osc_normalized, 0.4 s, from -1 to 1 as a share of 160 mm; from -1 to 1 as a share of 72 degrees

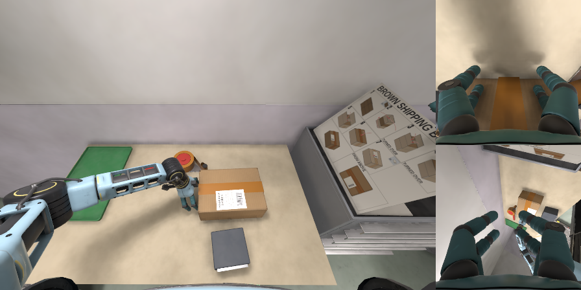R 415 -509 492, 38 55 -74, -89 -1 -46, 32, tips 19 -24 131, 19 24 131, -19 24 131, -19 -24 131. L 417 106 41, 0 -21 -98, 100 4 -1, 90, tips 19 53 131, 19 -53 131, -19 -53 131, -19 53 131. Base. Head 0 50. Camera 131 -1 727, 65 0 -76, 0 -100 0

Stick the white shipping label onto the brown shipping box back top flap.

[-0.025, -0.224, 0.001, -0.104, -0.155, 0.128, 0.43, 0.000, 0.000, 0.000, 0.000, 0.000, 0.000, 0.000, 0.000, 0.000, 0.000, 0.000, 0.000, 0.016, -0.310, 0.001, 0.002, -0.002, -0.015, -0.61, 0.000, 0.000, 0.000, 0.000, 0.000, 0.000, 0.000, 0.000, 0.000, 0.000, -0.006, 0.005, 0.000, 0.000, 0.000, 0.000, 0.000]
